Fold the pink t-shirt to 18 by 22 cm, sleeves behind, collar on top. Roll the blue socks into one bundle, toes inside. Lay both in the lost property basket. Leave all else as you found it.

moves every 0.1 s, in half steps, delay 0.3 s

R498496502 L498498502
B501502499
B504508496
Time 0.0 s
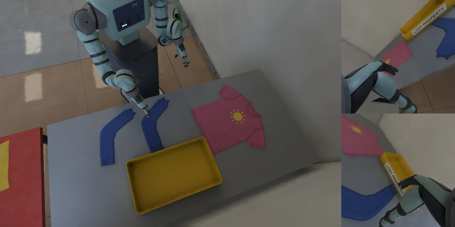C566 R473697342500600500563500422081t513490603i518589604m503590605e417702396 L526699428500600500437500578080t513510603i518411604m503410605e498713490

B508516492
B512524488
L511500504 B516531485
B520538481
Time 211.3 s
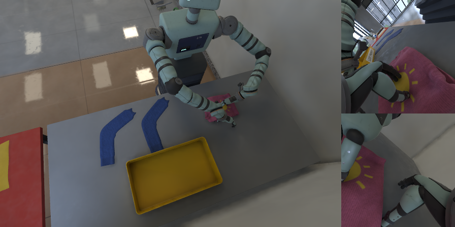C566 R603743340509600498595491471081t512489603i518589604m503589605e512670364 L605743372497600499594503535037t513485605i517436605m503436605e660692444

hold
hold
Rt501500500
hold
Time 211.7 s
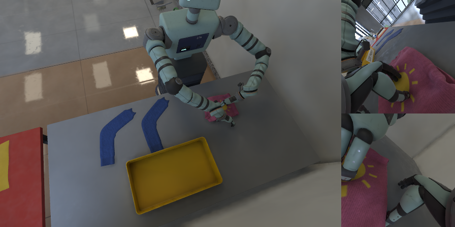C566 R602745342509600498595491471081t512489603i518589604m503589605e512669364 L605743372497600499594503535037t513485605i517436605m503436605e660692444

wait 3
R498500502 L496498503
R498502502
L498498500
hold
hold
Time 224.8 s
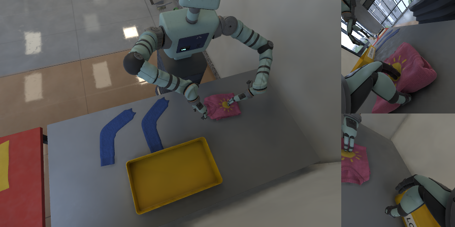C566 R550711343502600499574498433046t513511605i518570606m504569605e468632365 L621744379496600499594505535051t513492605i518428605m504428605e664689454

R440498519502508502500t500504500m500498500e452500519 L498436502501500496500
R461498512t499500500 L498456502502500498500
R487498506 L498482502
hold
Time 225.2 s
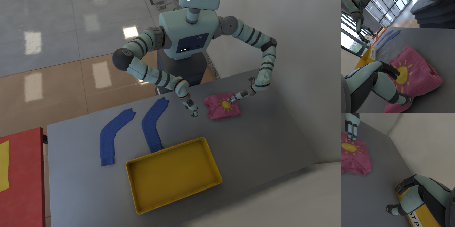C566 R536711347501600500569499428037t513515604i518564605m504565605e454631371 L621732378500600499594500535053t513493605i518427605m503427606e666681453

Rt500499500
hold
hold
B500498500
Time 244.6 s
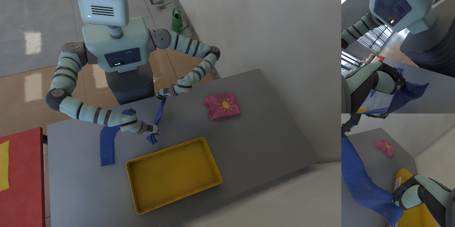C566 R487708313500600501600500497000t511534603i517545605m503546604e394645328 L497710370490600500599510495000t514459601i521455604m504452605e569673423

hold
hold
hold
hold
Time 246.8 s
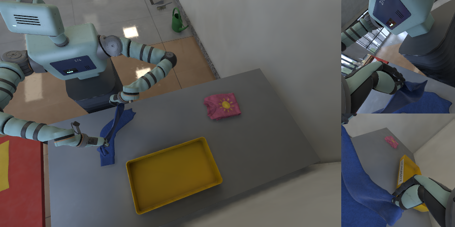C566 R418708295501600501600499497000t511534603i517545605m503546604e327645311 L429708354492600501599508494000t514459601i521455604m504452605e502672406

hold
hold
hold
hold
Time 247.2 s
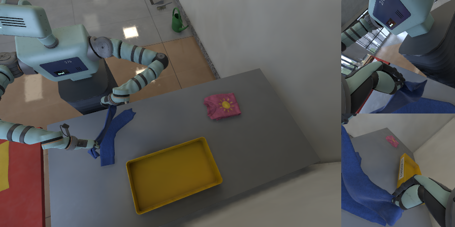C566 R412708294501600501600499497000t511534603i517545605m503546604e320645310 L423708352492600501599508494000t514459601i521455604m504452605e495672404

hold
hold
hold
hold
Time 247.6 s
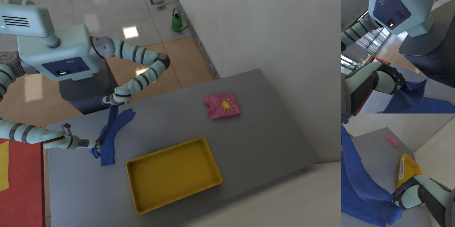C566 R412708294500600501600500497000t511534603i517545605m503546604e320645310 L423708352492600501599508494000t514459601i521455604m504452605e495672404

hold
hold
hold
hold
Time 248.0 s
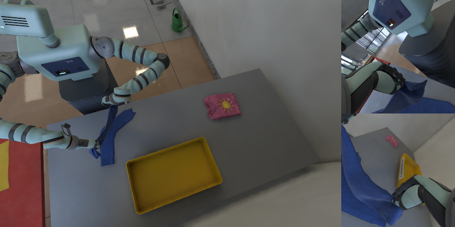C566 R412708294500600501600500497000t511534603i517545605m503546604e320645310 L424708352492600501599508494000t514459601i521455604m504452605e495672404

hold
hold
hold
hold
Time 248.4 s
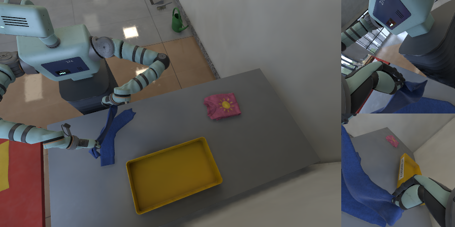C566 R412708294500600501600500497000t511534603i517545605m503546604e320645310 L423708352492600501599508494000t514459601i521455604m504452605e495672404

hold
hold
hold
hold
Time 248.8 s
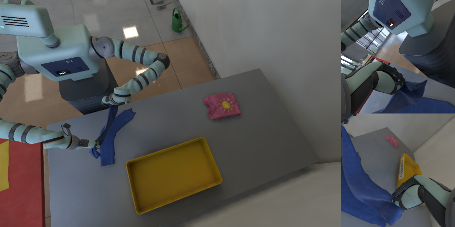C566 R412708294500600501600500497000t511534603i517545605m503546604e320645310 L423708352492600501599508494000t514459601i521455604m504452605e495672404

hold
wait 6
R468500513500504500500 L481500511500504498500
R437504524500508500500 L465504522499508496500
R429504527500510500500 L459506523499510494500
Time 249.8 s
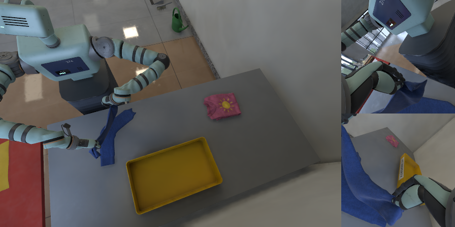C566 R412708294500600501600500497000t511534603i517545605m503546604e320645310 L423708352492600501599508494000t514459601i521455604m504452605e495672404

R435506524500510500500 L463506520499510494500
R445510521500510500500 L471508519499510496500
R452512519500510502500e471474511 L476510516499510496500
R462510516500510502500 L480512513499510496500
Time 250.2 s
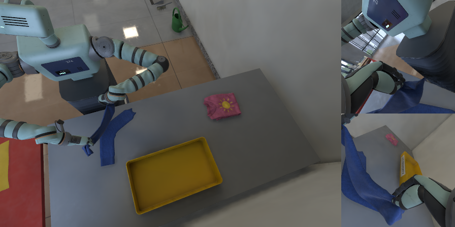C566 R399710299501600500599499490000t511534603i517545605m503546604e308639311 L416710356495600501599505487000t514459601i521455604m504452605e494674399

R470510513500510500500 L483512511499510496500
R479512509500510500500 L487512508499510496500m500509496
R487514506500508502500 L491512505499510496500
R495516505501504504500 L498516502500506500500
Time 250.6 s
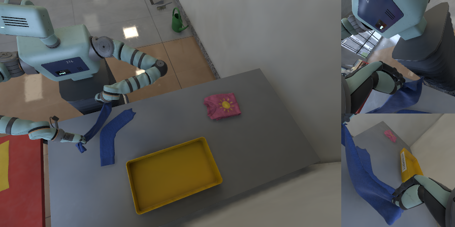C566 R391713301501600500599499483000t511534603i517545605m503546604e304634313 L412713359498600501598502480000t513459601i521456604m504452605e493676395

R500518502501502506500 L502518502501502504500
R506520501 L506518501501500506500
R510518498501500506500 L510518498501500508500
R514514496502500510500 L514514496502500512500
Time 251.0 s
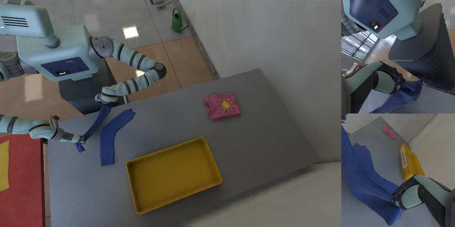C566 R389717302498600501598502478000t511534603i517545605m503546604e305634313 L411717360499600501597502475000t513458601i521456604m504452605e491679394

R521512495502500512500e544506497 L521512493504500514500
R531508491502500512500e550510496 L531510491504500516500
R539506488502500512500 L539508488502500516500
R543508487502500514500 L543506487502500516500
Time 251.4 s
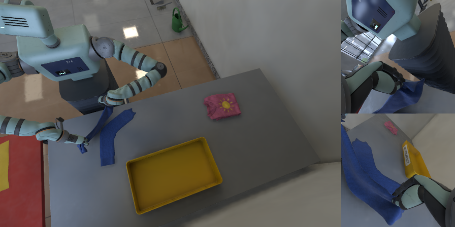C566 R392721301492600502597509478000t511534603i517545605m503546604e312635312 L414721358490599503596510475000t513458601i521456604m504452605e492683399

R542508485502500514500 L545506487504500516500
R540508486502500512500 L543510487504500516500
R539510488502500512500 L539512488504500516500
R533516489501502508500 L535516491504500512500
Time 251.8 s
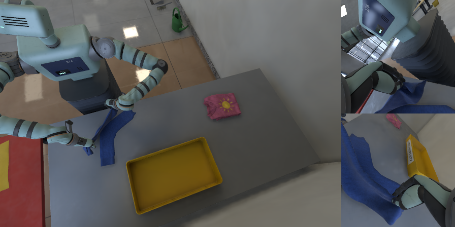C566 R400723298482598504596518479000t511534603i517545605m503546604e321639311 L422723356479598505594522475000t513458601i521456604m504452605e493684404

R531520491501500504500 L531520493503500506500
R527524492501500504500 L527524494501500504500
R525526492501500504500 L525528492501500504500
R523528492499500504500 L525528494501500504500
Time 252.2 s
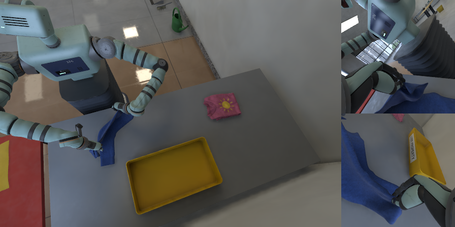C566 R409727295474596506594527479000t511534603i517545605m503546604e334648312 L432727353468594508591533476000t513458601i521456604m504452605e494686407

R521526493 L521526495501500504500
R516522496 L516522496500500500500
R512520496499500496500 L512520496499500496500
R510518496499500494500 L510518496499500494500
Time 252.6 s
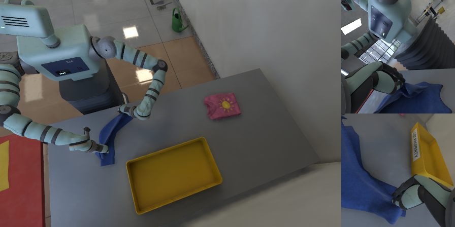C566 R415734293471595506593530479000t511534603i517545605m503546604e341656314 L438734351464593509590537476000t513458601i521456604m504452605e493690408

R508516497497500494500 L510516496499500492500
R506514499497500494500 L508512497499500492500
R504510499 L504510499497500494500
R502504500499500496500 L500506500
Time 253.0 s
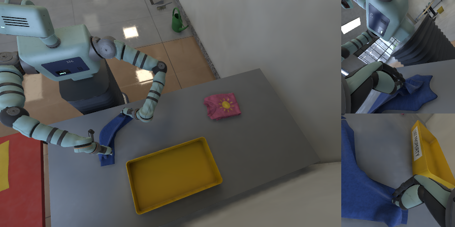C566 R418739292474596506594527479000t511534603i517545605m503546604e344661315 L441739350468594509591533476000t513458601i521456604m504452605e492691407

L498500500500500498500
hold
hold
R501498504485500506500e522480513 L501500504
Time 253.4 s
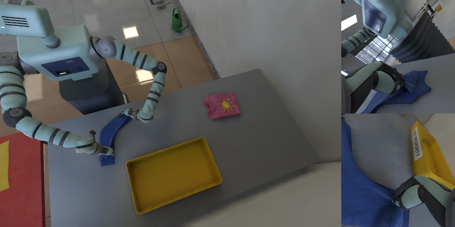C566 R419741291476597505595524479000t511534603i517545605m503546604e344663315 L442741350470595508592531476000t513458601i521456604m504452605e492692407

R503498506469500511500 L505502505
R505496505464500514500 L509502505
R505496505464500514500 L507502503
R507498505464500514500e539490528 L505500503
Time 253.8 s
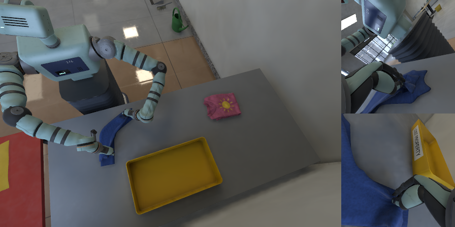C566 R420741291472596494594526476000t511534603i517545605m503546604e348658317 L442741350470595508592531476000t513458601i521456604m504452605e492692407

R507498503467500511500e529508520 L504498501
R504498501479500507500t504517493i500487494m501495498e516516510 L504498499t502490495i496509496m500507497
R504498501t502505499i501497498m501500500 L504498501t500503501i497502499m500502499
R502498502t502493501i501506500m501506501 L504496501t500514503i497493501m500496500
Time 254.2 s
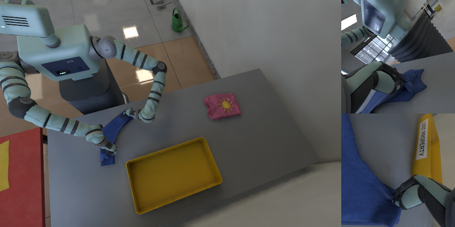C566 R421741291463588470591528469000t511534603i517545605m503546604e356654323 L444742350470595508592531476000t513458601i521456604m504452605e492692407

R502496502t501495501i500504500m500503500 L504494499t500514504i499495501m500499500
R504498501t501488501i500510500m500509500 L504496499t501520503i498489501m500493500
R504498501t500495500i500504500m500502500 L504496499t501508501i499496500m500498500
R506498499t500492500i500507500m500507500 L504496499t500508500i499493500m500493500
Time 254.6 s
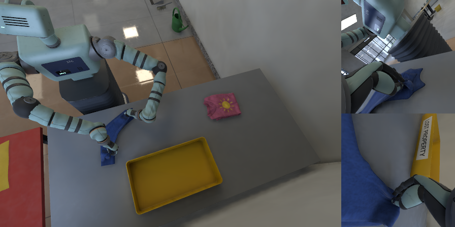C566 R423741291462586467591528468006t513531604i518549605m504550605e357655324 L446742350470595508592531476004t512467603i519451605m503450605e492691407

R506496497500500498500t500498500i500502500m500502500 L508494499t500501500i500499500m500498500
R510496496499498496500t500493500i500507500m500507500 L512494498t500505500i500494500m500493500
R515496494499496492500t500497500i500503500m500502500 L518496497t500501500i500498500m500498500
R521496491498496490500t500495500i500505500m500505500 L522496497t500505500i500495500m500495500
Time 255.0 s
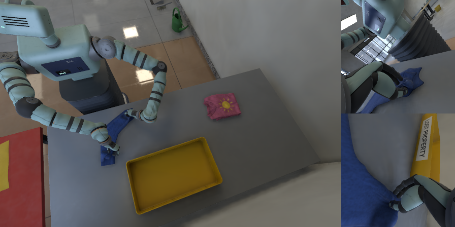C566 R425741290462587467591528468020t512523604i518555605m504556605e358657324 L447742350470595508592531476021t513478604i518444605m503444605e492691407

R523496490499496492500t500498500i500502500m500502500 L524494496t500502500i500498500m500499500
R517496491497496492500t500496500i500503500m500504500 L524494498t500504500i500496500m500496500
R511494492498498490500 L518494499500498500500t500502500i500498500m500498500
R504490497506502487500 L512492502500488500500t500503500i500497500m500497500
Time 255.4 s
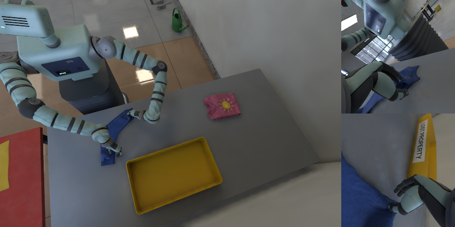C566 R430741288468588466593523471029t512519604i518560605m504560605e359660325 L452741349470595508592531476028t512481604i518440605m503440605e492690407

R496486501514504484500 L507488507500478500500
R490478504518506483500 L504484512500476500500
R489470506518506483500 L502480516500476502500t500502500i500499500m500499500
R487462508520506483500 L499476518500474502500i500499500
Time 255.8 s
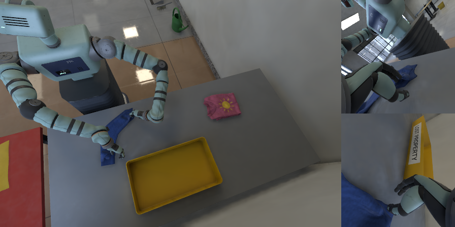C566 R432740287476592470594515471034t512516604i518562605m504563605e357660323 L456740349469595505594531484034t512484604i518437605m503437605e493688410

R483458509520506483500 L497474521498474502500i500498500m500498500
R479454511520506483500 L495470523498474502500i500499500m500499500
R478450516520506483500 L494468525500474502500t500501500i500499500m500498500
R472444518518506483500e453462483 L492464530500476502500i500499500
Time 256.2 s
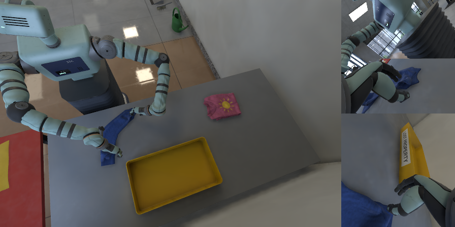C566 R430733288487598484594507468034t512516604i518562605m504563605e348655318 L457736352468595499595532502037t512485604i518436605m503436605e496684420

R471444519518506485500 L493466531501478504500e500464551
R480466513511504492500 L493478521500486502500e498482529
R491488505504502497500 Le499498508
hold
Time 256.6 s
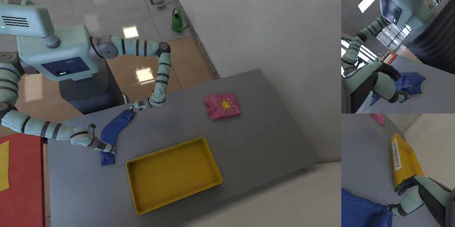C566 R425722292499600498593500464034t512516604i518562605m504563605e337647314 L455729358467594493592533520039t512486604i518435605m503434605e496674432

hold
R498498502
hold
R497496505 L497494505
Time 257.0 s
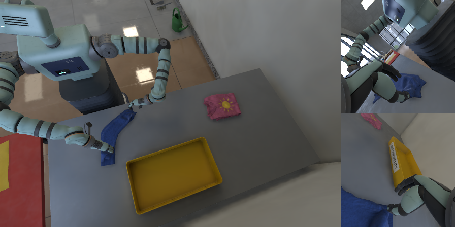C566 R424721292500600500593500463034t512516604i518562605m504563605e336646313 L455728358467594492592534522039t512486604i518435605m503434605e496674433

R497496505 L497496505
hold
hold
hold
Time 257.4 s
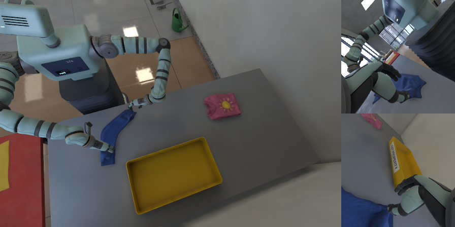C566 R424720293500600500593500463034t512516604i518562605m504563605e336646313 L455728359467594492592534522039t512486604i518435605m503434605e496673434

R462494500500496500500 L486502502500486500500t501503500i500498500m500498500e498508510
R427490499500490500500 L476508502500474500500e494516527
R415488497500488498500 L472510502500470500500t500504500i500496500m500497500e491522534
R415486497500488500500 L474510502498470500500i500498500e491518532
R419490498502488502500 L478512501498470500500t500504500i500496500m500496500e492512528
